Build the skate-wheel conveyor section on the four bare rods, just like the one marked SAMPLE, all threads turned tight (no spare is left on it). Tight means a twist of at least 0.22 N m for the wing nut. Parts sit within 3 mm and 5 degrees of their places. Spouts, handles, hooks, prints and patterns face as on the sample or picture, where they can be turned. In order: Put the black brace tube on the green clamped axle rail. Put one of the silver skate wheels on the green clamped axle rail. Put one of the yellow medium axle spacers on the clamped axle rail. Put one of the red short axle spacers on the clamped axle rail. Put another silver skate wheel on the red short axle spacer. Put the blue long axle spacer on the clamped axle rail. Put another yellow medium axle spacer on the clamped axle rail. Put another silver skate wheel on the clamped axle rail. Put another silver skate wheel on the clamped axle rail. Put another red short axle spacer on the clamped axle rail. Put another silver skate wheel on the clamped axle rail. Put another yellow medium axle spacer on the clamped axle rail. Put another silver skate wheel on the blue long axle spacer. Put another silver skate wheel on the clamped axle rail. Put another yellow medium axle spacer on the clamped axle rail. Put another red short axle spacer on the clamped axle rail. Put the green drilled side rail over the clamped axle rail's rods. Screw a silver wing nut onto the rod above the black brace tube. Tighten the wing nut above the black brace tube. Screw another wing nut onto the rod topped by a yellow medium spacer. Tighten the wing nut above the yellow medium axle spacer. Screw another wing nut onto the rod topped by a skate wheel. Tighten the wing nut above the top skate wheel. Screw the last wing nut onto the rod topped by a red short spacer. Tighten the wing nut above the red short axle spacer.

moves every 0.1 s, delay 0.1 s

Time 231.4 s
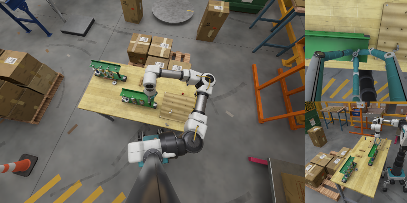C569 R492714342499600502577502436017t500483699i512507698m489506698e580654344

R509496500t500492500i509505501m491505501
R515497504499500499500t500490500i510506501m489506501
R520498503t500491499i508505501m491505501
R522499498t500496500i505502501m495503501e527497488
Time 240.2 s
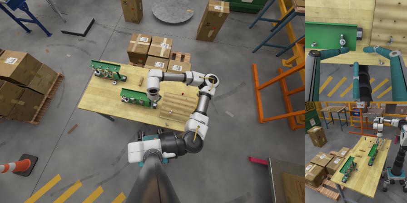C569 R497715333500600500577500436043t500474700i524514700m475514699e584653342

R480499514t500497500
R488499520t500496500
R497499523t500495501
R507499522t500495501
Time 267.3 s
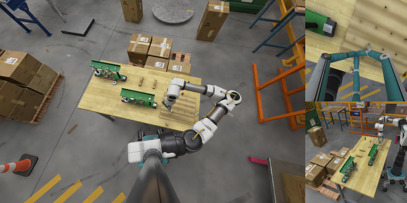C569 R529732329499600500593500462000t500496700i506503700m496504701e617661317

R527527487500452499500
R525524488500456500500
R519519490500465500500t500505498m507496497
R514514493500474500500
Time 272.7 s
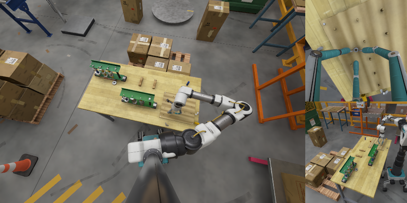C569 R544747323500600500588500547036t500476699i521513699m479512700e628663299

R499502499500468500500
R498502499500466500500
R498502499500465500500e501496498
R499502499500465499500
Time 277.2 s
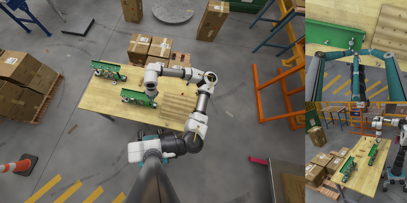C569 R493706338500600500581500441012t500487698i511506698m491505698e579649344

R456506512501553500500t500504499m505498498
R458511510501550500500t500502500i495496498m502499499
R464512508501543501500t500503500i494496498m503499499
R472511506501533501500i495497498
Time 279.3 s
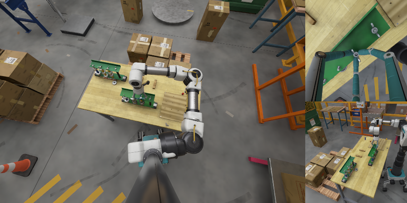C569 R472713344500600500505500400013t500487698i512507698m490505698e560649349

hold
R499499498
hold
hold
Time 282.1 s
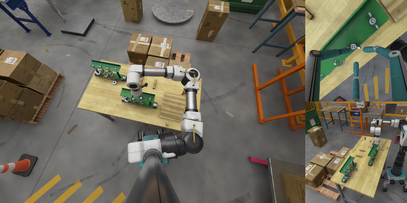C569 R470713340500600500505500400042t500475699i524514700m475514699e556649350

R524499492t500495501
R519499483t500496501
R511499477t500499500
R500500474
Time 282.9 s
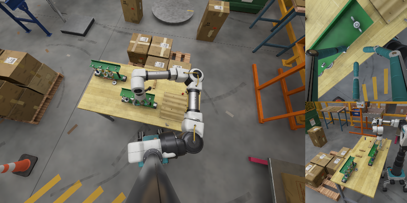C569 R474713332500600500505500400047t500467700i524514700m475514699e561650349

R474499507t500506499
R480499517
R489499522
R501499524t500497500
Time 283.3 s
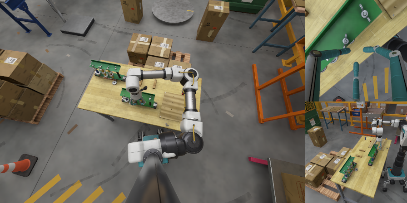C569 R468713334500600500505500400040t500476699i524514700m475514699e554650350

R510500522t500495501
R518500515t500494501
R523500507t500493501
R524499495t500494501
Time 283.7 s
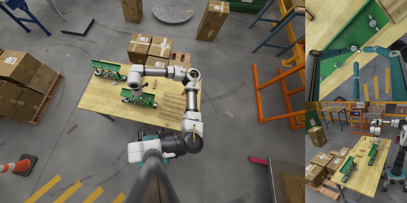C569 R471713341500600500505500400042t500474699i524514700m475514699e558650350

R522499486t500495501
R514499478e513496497
R506500474e505498499
R494500475t500503500
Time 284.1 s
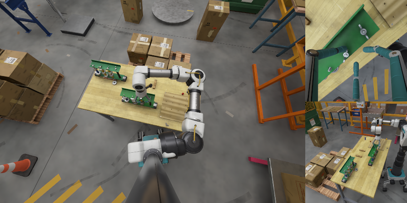C569 R477714337500600500505500400047t500466700i524514700m475514699e564651348

R485500478t500505499
R478499485t500507499
R474499493t500508499
R474499503t500507499
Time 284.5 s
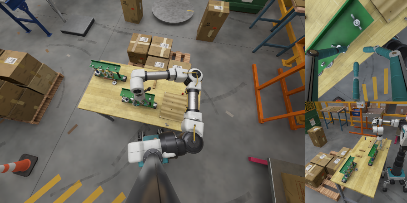C569 R474714332500600500505500400047t500467700i524514700m475514699e560650349

R477499513t500505499
R485499521t500501500
R496500524t500498500
R507500522t500496501
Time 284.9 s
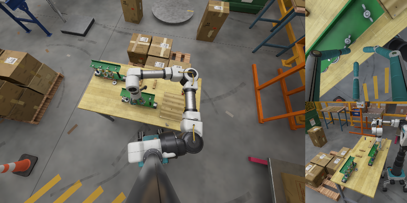C569 R467714336500600500505500400040t500477698i524514700m475514699e554650350

R516500518t500494501
R521499510t500493501
R524499501t500493501
R522499490t500494501
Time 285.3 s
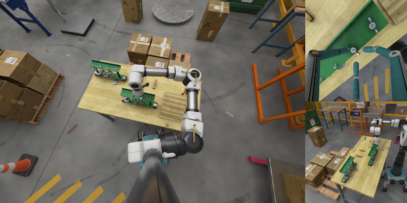C569 R472714341500600500505500400043t500473699i524514700m475514699e559650350

R518499481
R509500476
R499500473t500502500
R489500476t500504500
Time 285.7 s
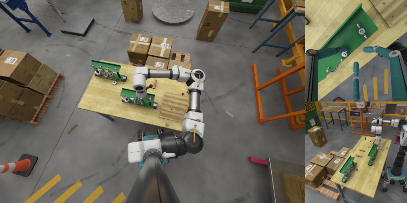C569 R477714336500600500505500400048t500465700i524514700m475514699e564650349

R481499481t500506499
R475499490t500508499
R473499500t500508499
R475499510t500506499
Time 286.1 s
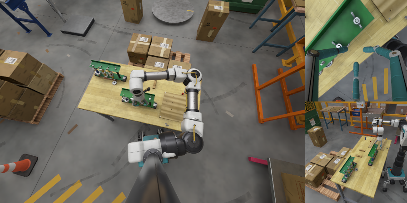C569 R472715332500600500505500400044t500471700i524514700m475514699e559650350

R481499518
R493499522t500499500
R503499521t500496501
R506500515t500495501
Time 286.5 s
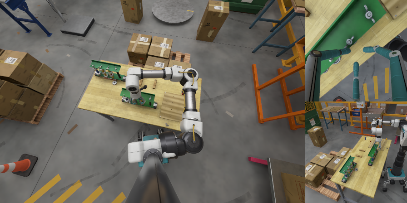C569 R468715337500600500505500400040t500477698i524514700m475514699e554650350

R505499508t500494501
R502494503t500493501
R501488502t500493501
R505484507
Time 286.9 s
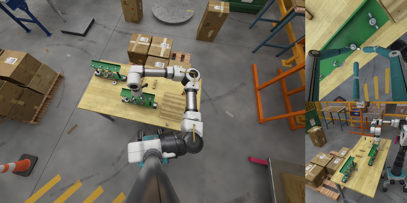C569 R469714340500600500505500400043t500472699i524514700m475514699e557650350

R510483513
R510487513
Rt500502500
Rt500503500
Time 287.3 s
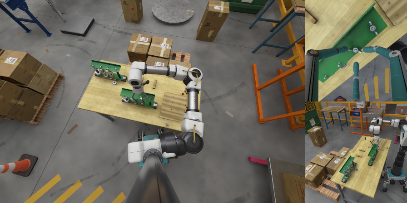C569 R472710344500600500505500400046t500468700i524514700m475514699e559648349

hold
R499499499
hold
R499500499500497500500t500503500i497499500m502499500
R499500499500484500500t500509500i495497500m507496500
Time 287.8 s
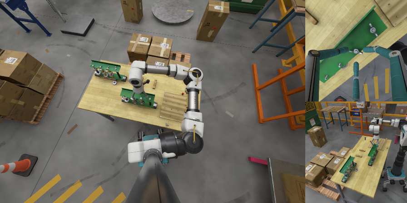C569 R472709344500600500505500400044t500471700i524514700m476514699e560648349

R499500499500469500500t500506500m509495500
R499500499500456500500t500506500i496497500m504498500
R499500498501450500500t500504500i495497500m504498500
R499500498501448500500t500508498i491495498m507496498
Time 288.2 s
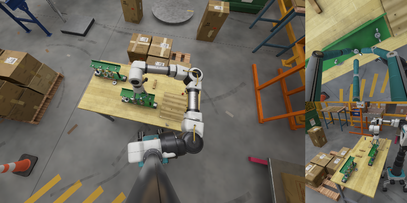C569 R472709344500600500536500407028t500480700i518510700m483510699e560648349

R499501498501450500500t500502500i498499500m501499500
R499505499500463500500m499500500
R499509499500478500500m497501501
R499512499
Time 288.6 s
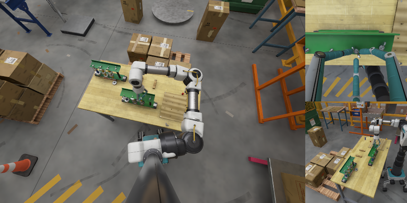C569 R472710344500600500576500435021t500483700i515508699m485509699e560649349

R499512499
R499510499
R499507499500503499500
R499504499500520500500
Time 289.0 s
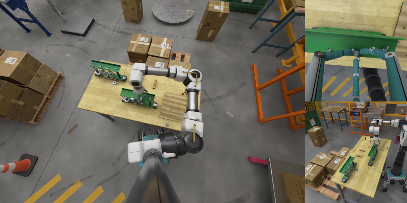C569 R472714344500600500579500439022t500483700i515509699m485509699e560652349

R499501498500540500500e502499500
R499500498500556500500
R500499499500564500500
R500499499500566500500
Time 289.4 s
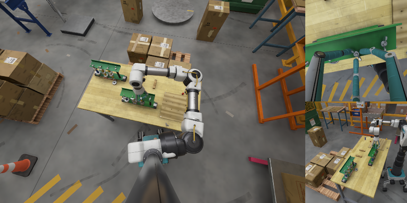C569 R472714344500600500549500413022t500482700i515509699m485509699e560651349

R500499499500567500500
R500499499500568500500
R501499499500565500500t500501499
R503500498500548499500
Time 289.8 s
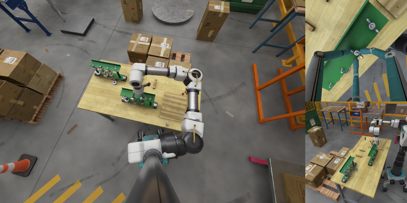C569 R472714344499600500480500402023t500482700i515509700m485509699e561650349

R504500497500528499500
R504500497i499500500
hold
hold
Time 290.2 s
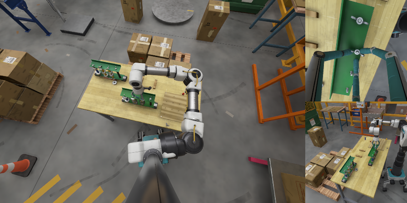C569 R472714344500600501449501414023t500483699i517509700m485509699e562649349

R506499496499501500500
Ri498499499
Ri497499499
Rt500499501
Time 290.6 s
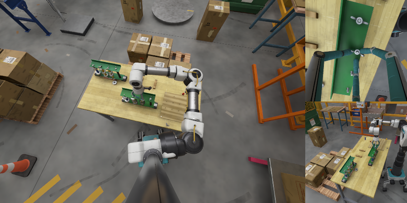C569 R472714344499600501449500414023t500483699i516509700m485509699e562650349

hold
R506500495500503499500t500501501i499500500m502499501
R507500495500515499500t500505498i492496497m507497498
R509500494500526499500t500515494i479488492m519489492
R509500493499525499500t500524490i468482485m528484486
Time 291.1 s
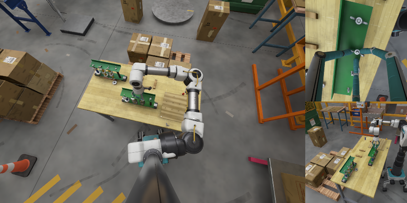C569 R472713344499600501446500416020t500484700i516509700m487507699e562649349

R510500492499517499500t500520492i470484487m519489491
Rt500517494i471486488m507496497
Rt500515495i473488490m503498499
Rt500513496i474489491m501499500
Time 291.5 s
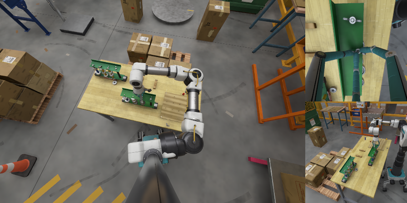C569 R473714344500600501430500428012t500487698i519507699m503498692e563649347

Rt500511496i476490492m499500500
R509499490499499500500t500508497i482493494m499500500
R504499494499482499500t500503499i494497498
R500499498500466499500t500499500i501500500
R499496499500466499500t500498500i501500500m499501500
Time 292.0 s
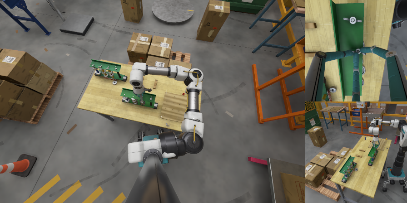C569 R473714344500600500433500426011t500488698i519508700m503498692e564649347

R499492500500477500500t500498500i503500500m499501500
R501486500t500498500i503501500m499502500
R502481497t500498500i501500500
R502484496t500498500i499499500
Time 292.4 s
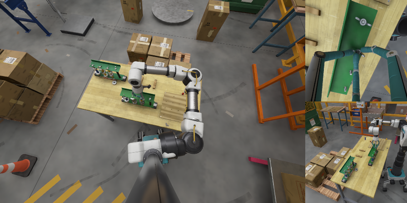C569 R471712345500600500457500410013t500485698i521509700m501499693e559649349

Ri497499500m498501501
Rt500498501i497500500m489506504
Rt500498501i497501500m487507505
R498499499t500498501m488507505
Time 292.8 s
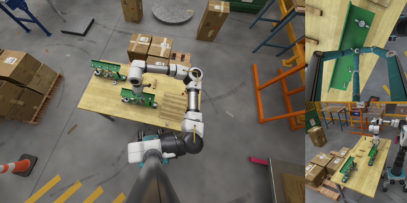C569 R472708345500600500458500409015t500483698i519508700m497502694e559647349

Ri499501500m493504503
R499498499t500497500i502502500m494503501
R502493499t500491500i507505500m491505500
R508488498t500486500i511507500m487507500
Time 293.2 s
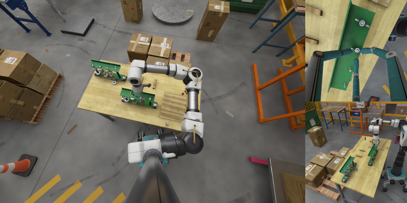C569 R471708345500600500458500409026t500481699i518510700m484509699e559647349

R522486496501500499500t500485500i513508500m486508500
R539487494501501498500
R555490492500501497500m495503500
R566494491500501496500
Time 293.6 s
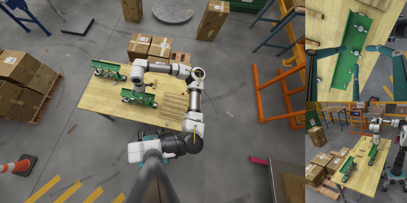C569 R477705344501600500458501409059t500464699i531518700m469518699e564645348

R571499490500501496500
R572504490500501496500
R571509489500501496500
R570514490500501496500
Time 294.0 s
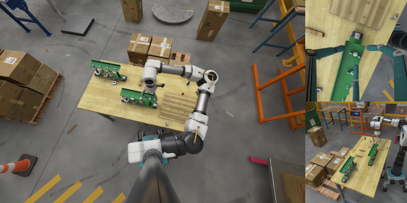C569 R498704342504600501457502410062t500463699i533519700m468519699e582646342

R569520490500502496500
R569524490500502495500e561511457
R568526490e561510451
R568526490500501496500
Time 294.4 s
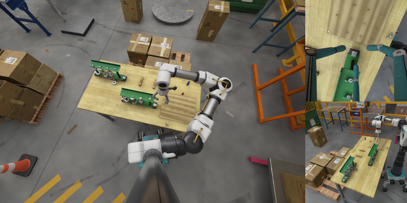C569 R517708339507600501456504410062t500463699i533519700m468519699e602649331

R567527490500501496500
R567527490500501496500
R567527490500501496500
R568526491500501496500
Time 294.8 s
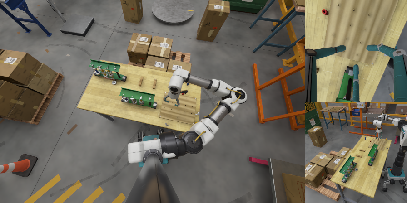C569 R541718336511599501454506411062t500463699i533519700m468519699e619652315

R568527490500501496500
R568527491500501496500
R568527490500501495500
R568526491500501495500
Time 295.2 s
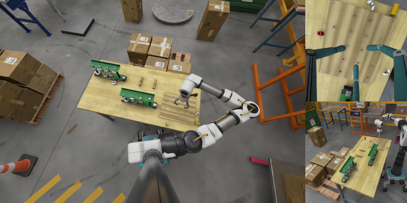C569 R563726334515599500454507412062t500463699i533519700m468519699e631654294

R568526491501502496500
R568526491501502496500
R568527490501501496500
R567526490501501496500
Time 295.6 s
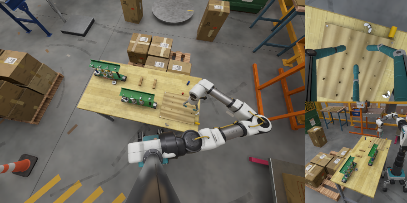C569 R584735331518598500452509412062t500463699i533519700m468519699e637653274

R564525491500501496500
R558523492501501496500
R547518493e501495470
R535513494e500498478
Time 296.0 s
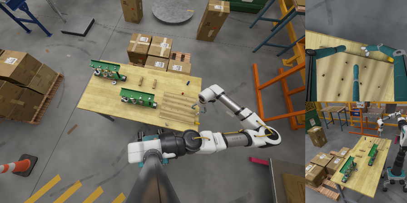C569 R605743329522598500452511413062t500463699i533519700m468519699e639651259

R520507496
R510503498500500499500
hold
hold
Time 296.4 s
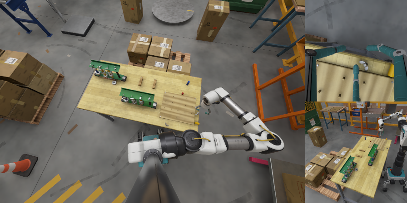C569 R614748328524597501452512413062t500463699i533519700m468519699e639651254

hold
hold
R498504498
R497509497
R497515496
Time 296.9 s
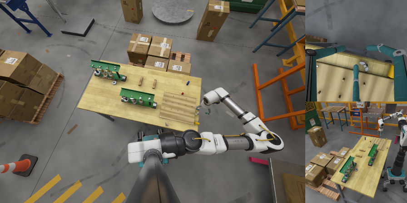C569 R614748328524597500452512413062t500463699i533519700m468519699e639651254

R498517497
R497515493
R496511489
R495507482
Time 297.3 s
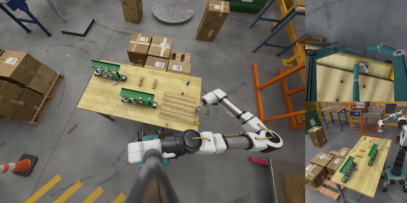C569 R614753327524597500452512413062t500463699i533519700m468519699e639651256

R494503478
R493500475
R493498475m500503501
R494492480
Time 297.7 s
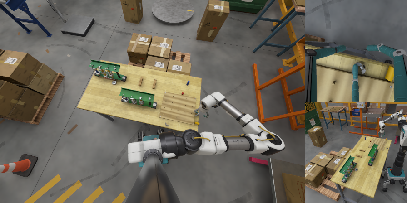C569 R613755323524597500452512413061t500463699i533519700m468516699e639650252

R496485487m499504501
R498479495e499500485
R498477499m499500500
R499482500m500499500
